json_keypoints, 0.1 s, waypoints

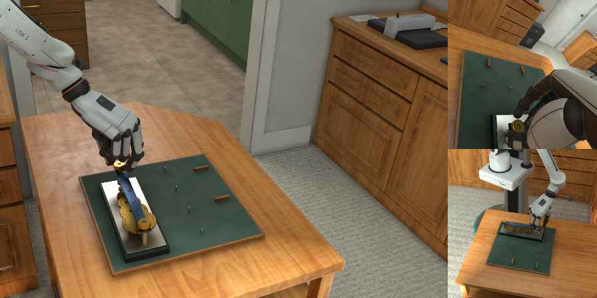R 384 513 105, 0 -1 -100, 96 -27 1, 24, tips 29 43 178, 33 92 178, 2 85 178, -14 59 88, -30 58 80. Base. Camera 506 -515 792, 11 84 -53, 99 -9 7
{"arm": {"points": [383.2, 514.1, 224.5, 362.7, 519.2, 104.4, 404.8, 507.4, 104.7], "thumb": [29.1, 43.4, 177.6], "index": [32.7, 91.8, 178.5], "middle": [2.1, 84.9, 178.1], "ring": [-13.8, 59.1, 88.3], "little": [-30.3, 57.7, 80.0]}, "base": [0.0, 0.0, 0.000]}

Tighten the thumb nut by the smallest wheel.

{"arm": {"points": [383.0, 514.3, 224.6, 366.7, 517.9, 104.4, 400.8, 508.3, 104.7], "thumb": [13.3, 49.7, 176.5], "index": [40.7, 77.3, 177.5], "middle": [16.2, 89.4, 177.1], "ring": [-13.8, 59.1, 87.4], "little": [-29.9, 57.7, 80.2]}, "base": [0.5, 0.2, -0.001]}
